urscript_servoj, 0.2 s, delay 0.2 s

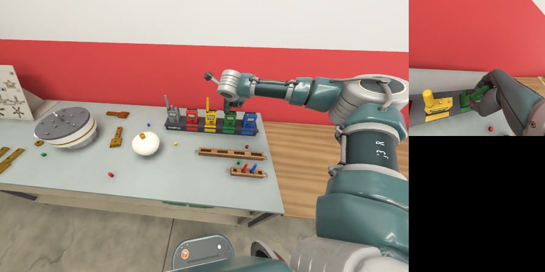R joints 99 45 -106 98 56 -81 109, 629 -213 952, 11 10 -99, 66 -75 0, 14, tips 15 26 124, 16 66 125, 7 44 66, -10 42 58, -22 41 53. Torso joints 662. Base. Head -9 50. Camera 130 -16 1378, 63 -10 -77, -16 -99 0
servoj([1.7317, 0.7924, -1.8448, 1.7079, 0.9853, -1.4195, 1.9010])
rq_move(219)
set_thumb([0.015, 0.026, 0.124])
set_index([0.016, 0.066, 0.125])
set_middle([0.007, 0.044, 0.066])
set_ring([-0.010, 0.042, 0.058])
set_little([-0.022, 0.041, 0.053])
set_torso([0.662])
set_base([0.000, 0.000, 0.0000])
set_head([-0.1606, 0.8741])

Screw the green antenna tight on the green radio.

servoj([1.7276, 0.9739, -1.8307, 1.6880, 1.2094, -0.8990, 0.9789])
rq_move(221)
set_thumb([0.015, 0.027, 0.124])
set_index([0.016, 0.068, 0.125])
set_middle([0.007, 0.043, 0.073])
set_ring([-0.010, 0.041, 0.064])
set_little([-0.022, 0.040, 0.058])
set_base([0.000, 0.000, -0.0004])
